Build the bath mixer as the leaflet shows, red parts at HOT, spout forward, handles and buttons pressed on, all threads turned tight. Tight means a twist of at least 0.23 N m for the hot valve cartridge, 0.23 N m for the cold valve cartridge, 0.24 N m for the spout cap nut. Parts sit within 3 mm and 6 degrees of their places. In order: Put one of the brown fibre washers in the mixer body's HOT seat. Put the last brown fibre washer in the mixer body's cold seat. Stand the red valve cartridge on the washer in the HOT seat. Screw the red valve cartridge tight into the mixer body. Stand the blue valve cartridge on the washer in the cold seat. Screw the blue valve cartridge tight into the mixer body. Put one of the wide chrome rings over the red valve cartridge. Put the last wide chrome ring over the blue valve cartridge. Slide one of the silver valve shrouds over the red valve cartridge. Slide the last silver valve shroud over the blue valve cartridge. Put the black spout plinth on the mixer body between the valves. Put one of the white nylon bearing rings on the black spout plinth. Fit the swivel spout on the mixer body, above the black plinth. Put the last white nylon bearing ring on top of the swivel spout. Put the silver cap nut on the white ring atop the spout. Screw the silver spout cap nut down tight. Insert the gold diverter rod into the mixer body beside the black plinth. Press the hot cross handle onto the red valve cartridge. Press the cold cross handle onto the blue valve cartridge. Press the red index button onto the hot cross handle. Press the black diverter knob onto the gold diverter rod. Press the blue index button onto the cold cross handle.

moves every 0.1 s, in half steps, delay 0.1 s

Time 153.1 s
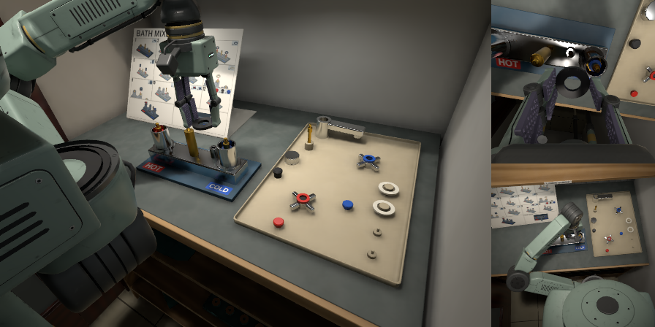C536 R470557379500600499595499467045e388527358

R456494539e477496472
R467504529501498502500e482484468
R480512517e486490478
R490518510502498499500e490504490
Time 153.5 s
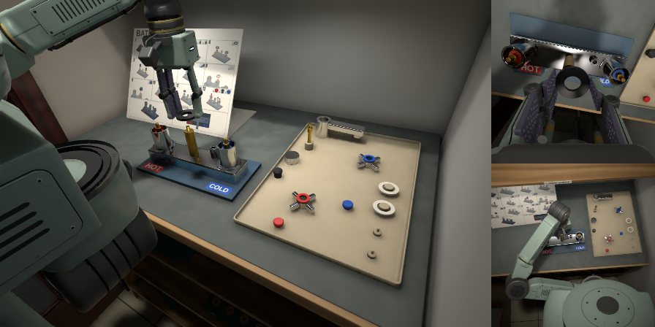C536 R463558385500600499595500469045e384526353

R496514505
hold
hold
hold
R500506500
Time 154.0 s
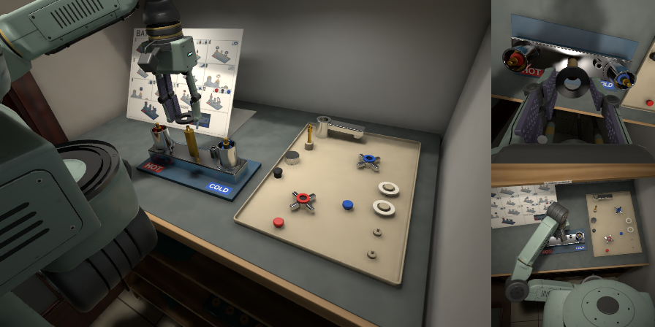C536 R462559386500600500595500469045e383527352

R500514500
R500524500
R500528500
R500524500
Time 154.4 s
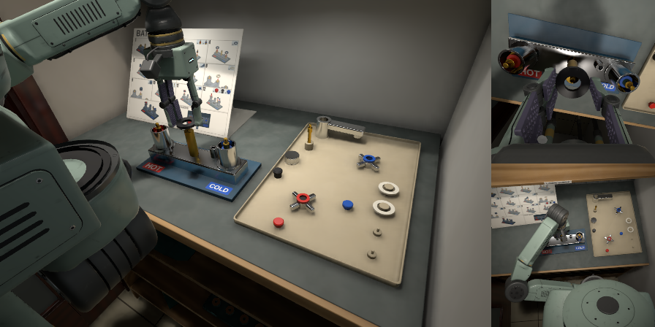C536 R462564386501600500595499469045e382529353

R500516500
R500512500
R500512500
R500510500
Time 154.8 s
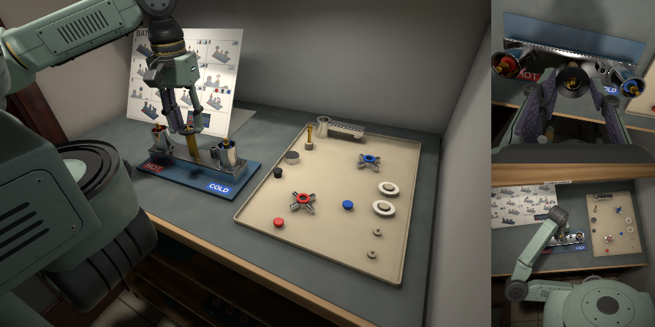C536 R462567386500600500595500469045e382531353

R500506500
hold
hold
hold
R500512500
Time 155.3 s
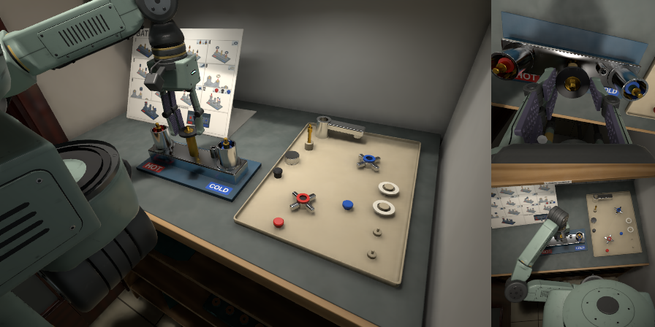C536 R462568386501600500595500469045e381531353

R500528500
R500546500
R500556500e493520500
R500552500
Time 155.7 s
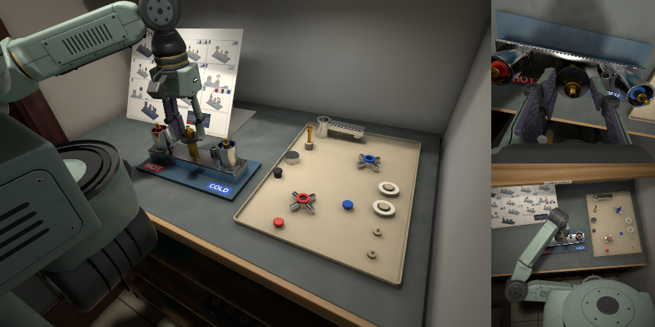C536 R462575386500600500595500469045e380535353

R500542500
R500528500
R500514500
hold
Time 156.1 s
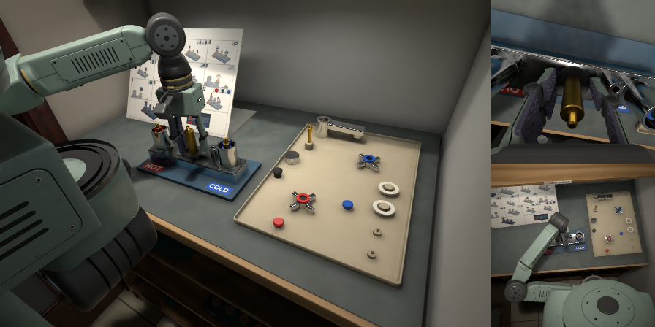C536 R462583386500600500595500469045e379538353

R500502500
hold
hold
R500500500500500500510
R500500500500500500509
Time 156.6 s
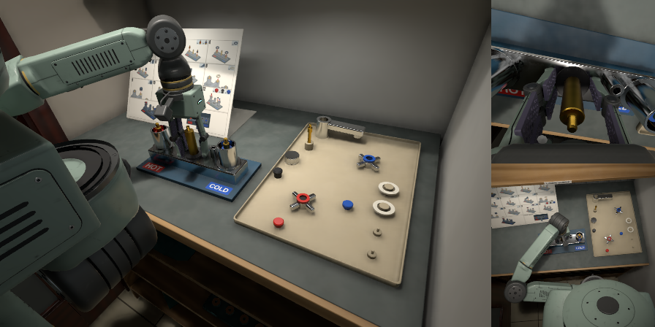C536 R462583386501600500595499469045e379538353

hold
hold
R500492500
R500476500
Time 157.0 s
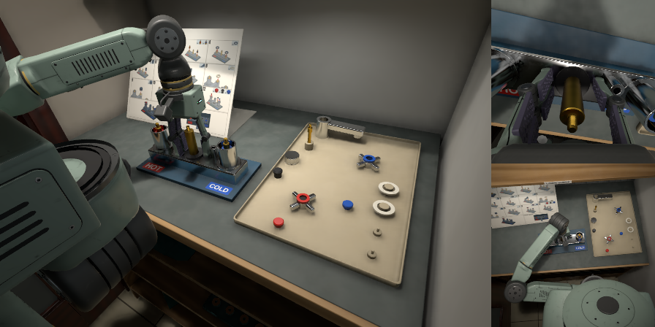C536 R462583386501600500595499469054e379538353

R500454500500498500500
R502434499498494501500
R508422497498492501492
R513422493500492500500e520452498
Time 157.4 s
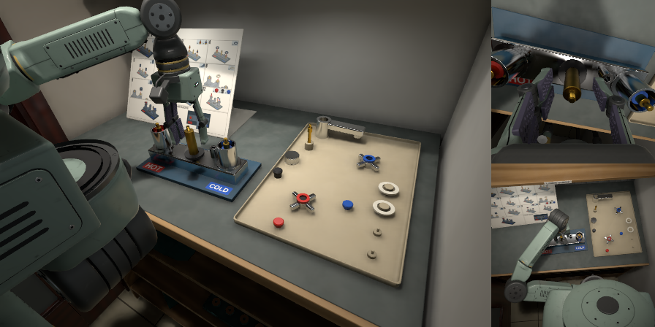C536 R463570386500600500596500473054e382532353

R522436489500492500500e523452498
R533456484500492500500e527470513
R551476478500490500500e535484532
R571490469500490500500e546486543
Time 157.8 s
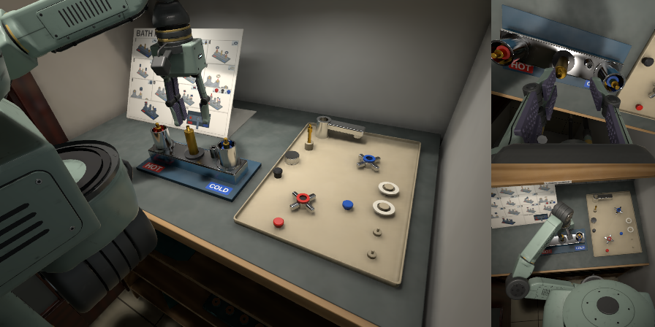C536 R470559383500600500598500479046e387525356

R587502460500488500500e561492557
R596510456500488500500e572494562
R601514455500488500500
R602516454499486498500e584482548
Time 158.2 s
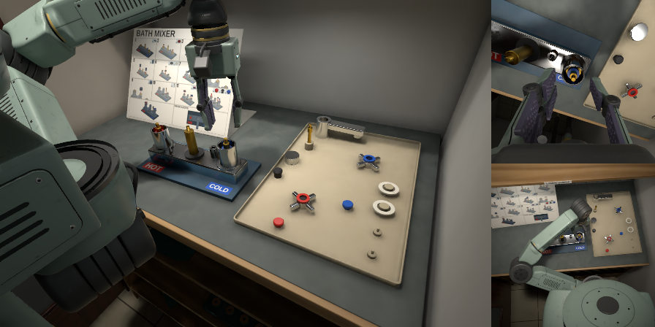C536 R489561374499600500599501488046e402521367

R601522452499486498500e591498555
R596530456499488498500e598518560
R597536457500488497500e599516552
R597538457500486497500e605524547
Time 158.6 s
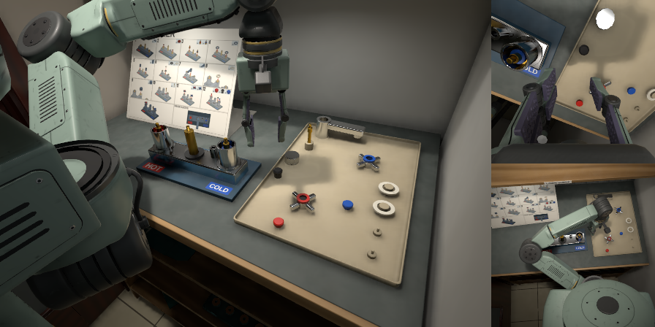C536 R510567364500600500600500497046e423522379

R598538454499486498500e609514535
R596538456499486498500e611518528
R597538457502486499500e614522521
R596538458500488497500e610518509
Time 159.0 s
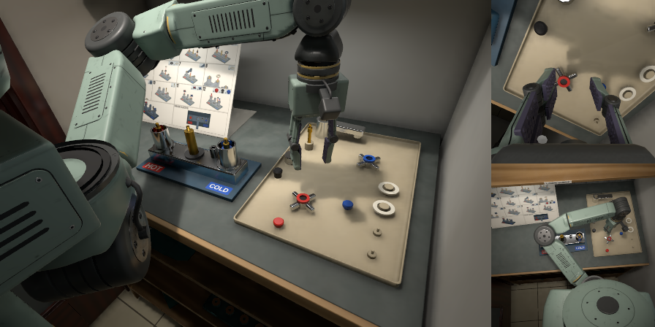C536 R531574354499600500600501508046e447526385

R594538457499488498500
R593536458500488497500e603516495
R582534463500488497500e595538498
R569532470500490497500
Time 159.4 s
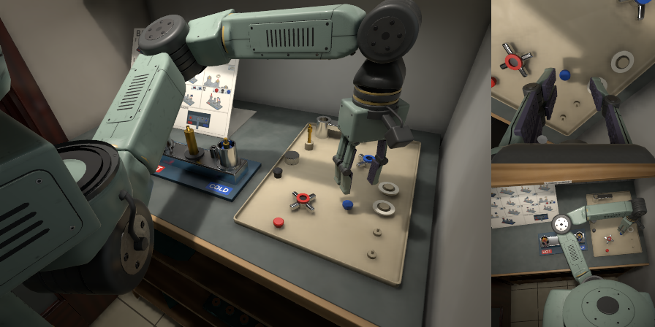C536 R550582345500600500599500517046e469530384

R549528479499492498500
R532524487500494497500
R518518494
hold
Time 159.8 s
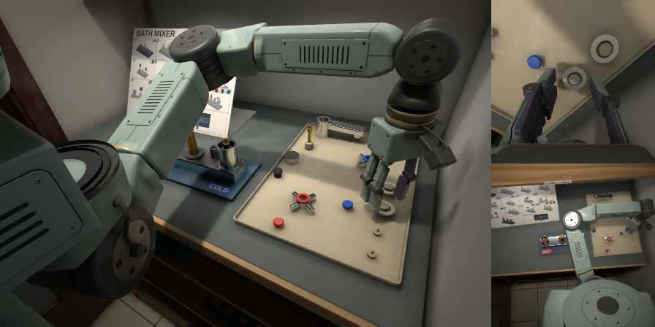C536 R558587341500600500598500521046e478533383

R500502500500500500500
hold
hold
R500506500
R500510500
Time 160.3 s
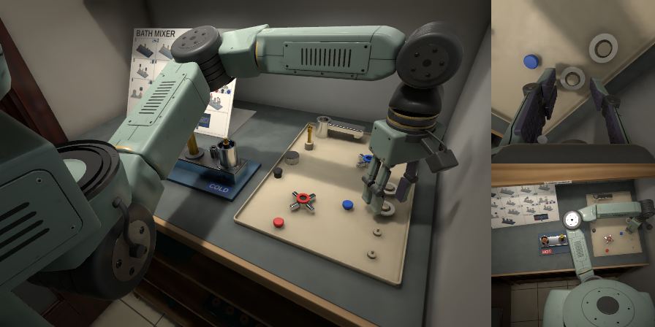C536 R558588341500600500598500521046e478533383

R498516501
R498518501
R500514500
hold
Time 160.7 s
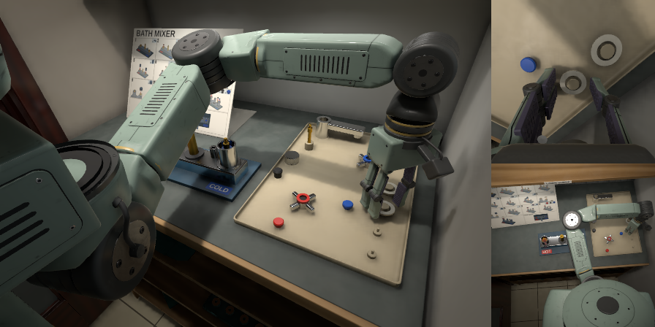C536 R558591341500600500598500521046e478534383

R500502500
R500500500500500500486
hold
hold
hold
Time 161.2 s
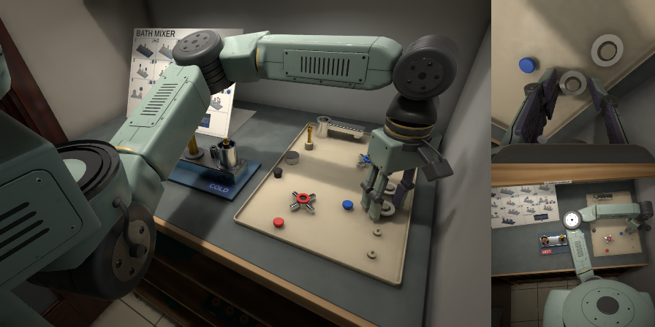C536 R558591341500600500598500521038e478534383

hold
hold
hold
hold
R497486502
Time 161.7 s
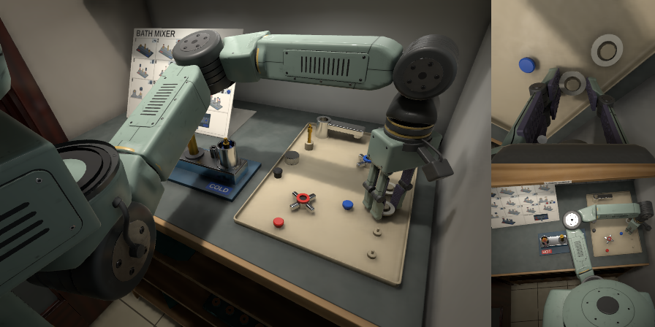C536 R558591341500600500598500521036e478534383

R492472503
R480466510
R463468517
R443468526
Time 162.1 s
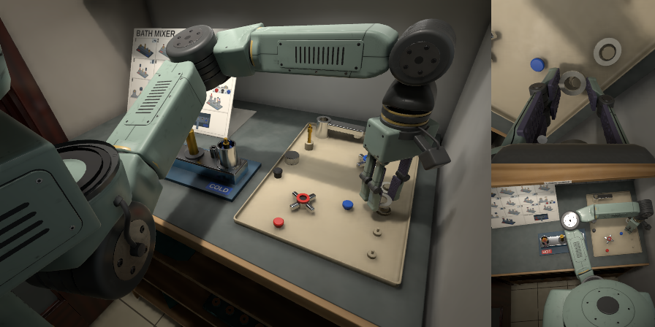C536 R554585343501600500598499521036e473532384

R424468535
R415468539
R410466543
R408466544
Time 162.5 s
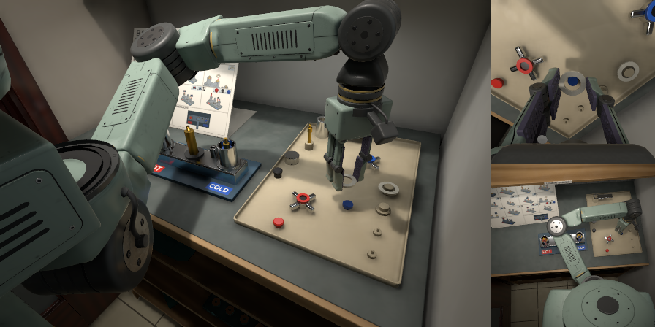C536 R536578352501600500598499521036e453530387

R407468542
R406468543
R404466544
R407466545
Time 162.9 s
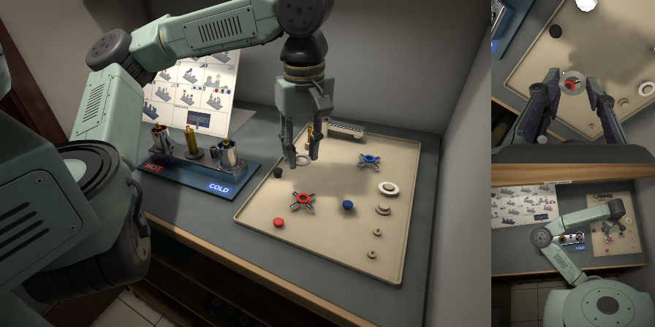C536 R517571361501600500598499521036e432532385

R405466546e397486463
R406466543e398482455
R404466542e401482448
R404472544e407492446
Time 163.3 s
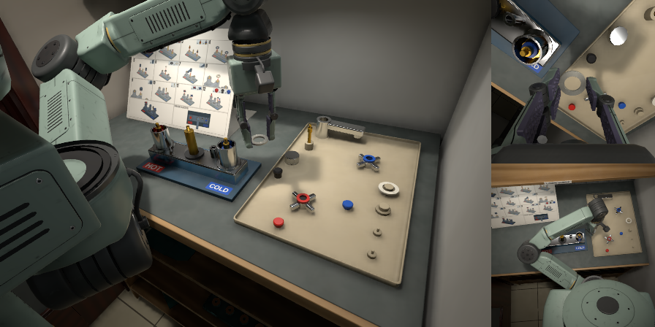C536 R496564370501600500598499521036e410530377

R405476546e413484437
R405476546e419488435
R408476544e431486434
R416480538e442486436
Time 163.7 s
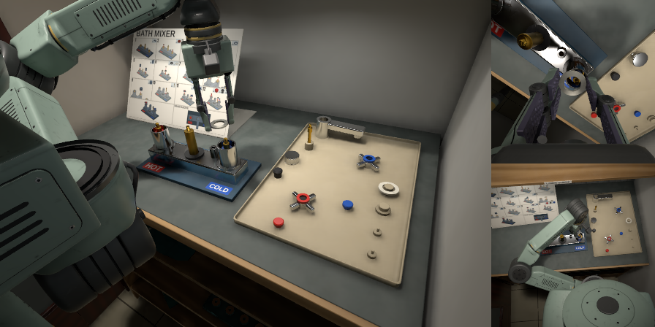C536 R476558380501600500598499521036e392528363

R427484533e457492450
R444492525e468492459
R458504520e476488463
R475514513e484492474
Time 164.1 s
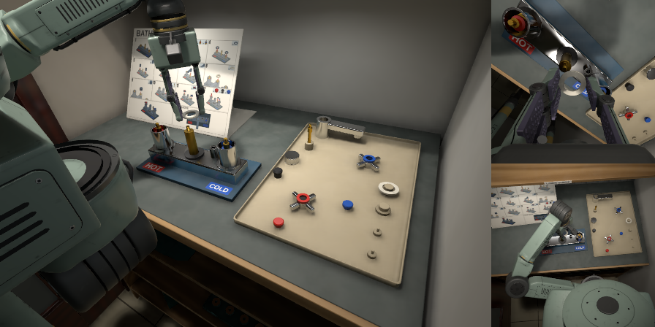C536 R464557385501600500598500521036e385526354

R487518507
R495514504
R498506501
hold
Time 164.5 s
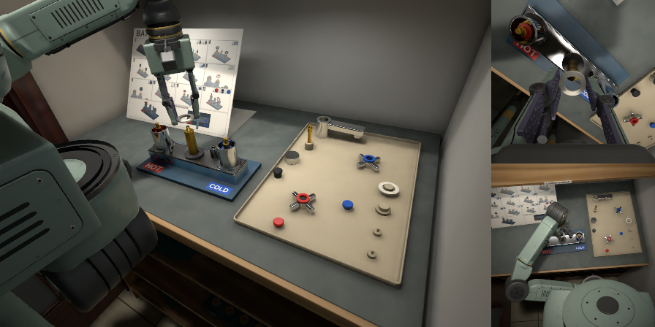C536 R462559386500600500598500521036e383527352

hold
R502506499
R502514499
R500522500
R500528500
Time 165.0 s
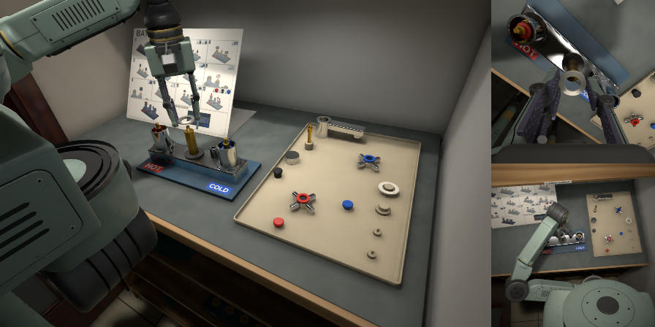C536 R462561386500600500598500521036e383528353

R500524500
R500516500
R500512500
R500512500
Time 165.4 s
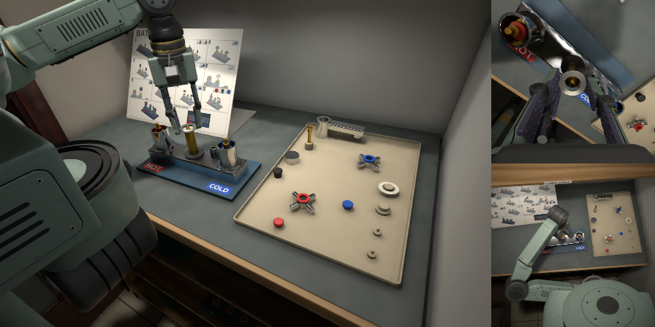C536 R462566386500600500598500521036e382531353

R500510500
R500508500
hold
hold
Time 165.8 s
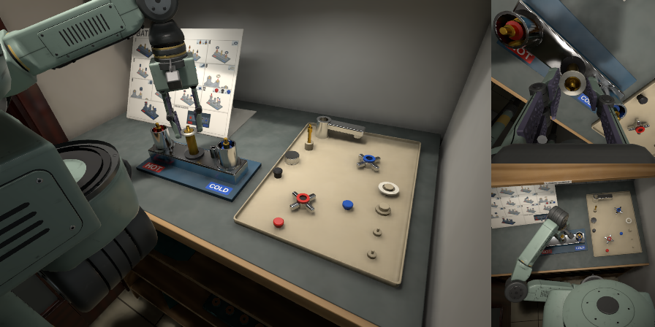C536 R462568386500600500598500521036e382531353

hold
R500510500
R500524500
R500542500
R500550500
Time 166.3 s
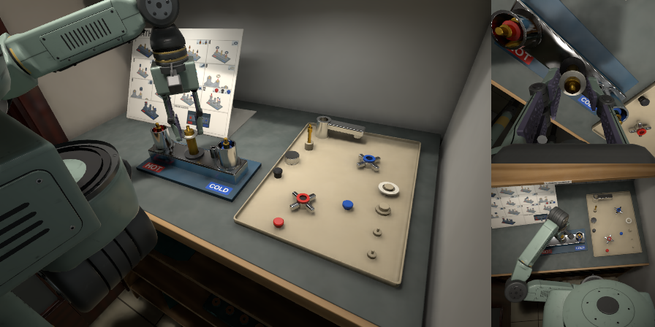C536 R462571386500600500598500521036e381534353

R500548500e492518499
R500538500
R500524500
R500512500
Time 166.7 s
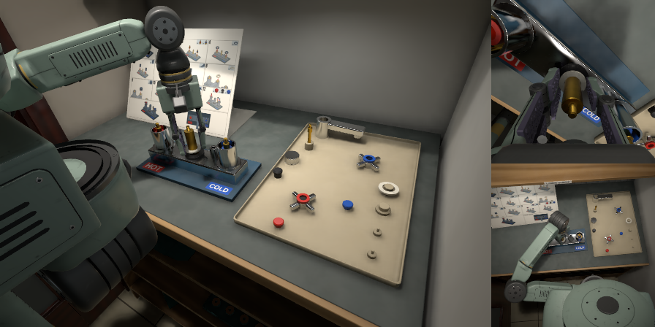C536 R462581386500600500598500521036e380537353

hold
hold
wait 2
R500500500500500500510
R500500500500500500508
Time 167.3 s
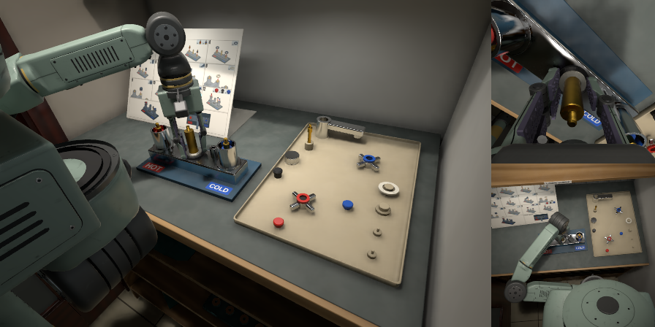C536 R462582386500600500598500521036e379537353

hold
hold
R500492500
R500476500
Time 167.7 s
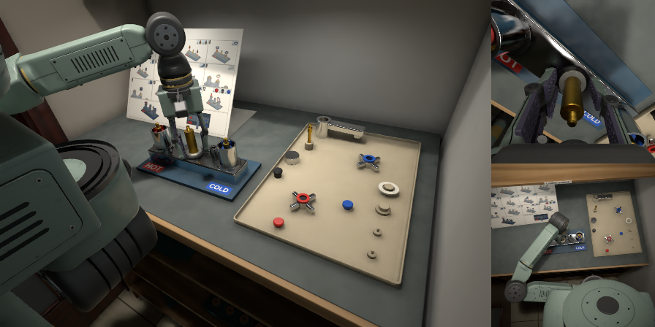C536 R462582386500600500598500521044e379537353

R501454502501496502503
R502432503506490501500
R508422504508486501500
R511426505510484503500
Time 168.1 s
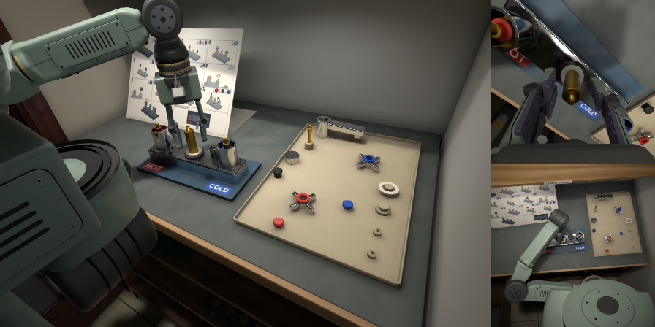C536 R462570387500600503597499526047e382530352

R520440510510484503500
R532460517507486503500e534478527
R545482525507486503500e543492546
R559500531508486504500e555496556
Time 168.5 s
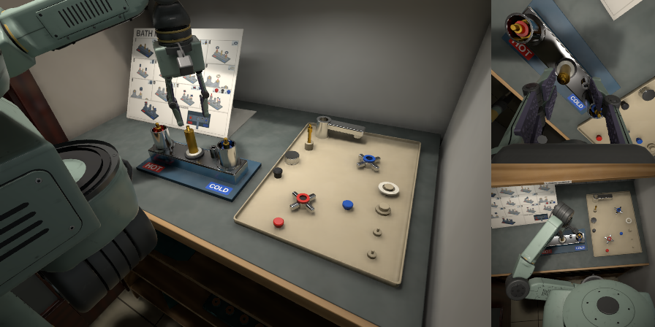C536 R468559389497600509593499536047e389524357

R568522533511484505500e560496556
R572544535511482505500e565502557
R576558537512480506500e570498553
R581568538514478505500
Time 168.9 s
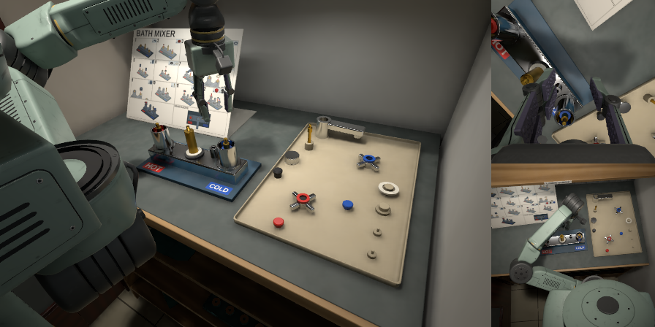C536 R482565397492599514588500548047e403523369

R583564536515478507500
R587554536513478508500
R597538539512478506500
R601518538512478506500
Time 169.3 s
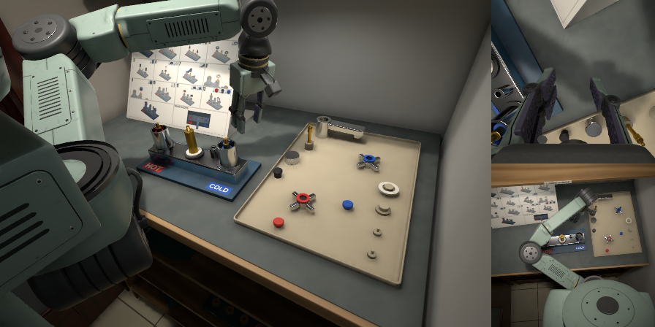C536 R501577404483596521579501562047e425521379

R605502536511478509500
R608494533511478509500
R609490528511478509500
R608488521511478509500
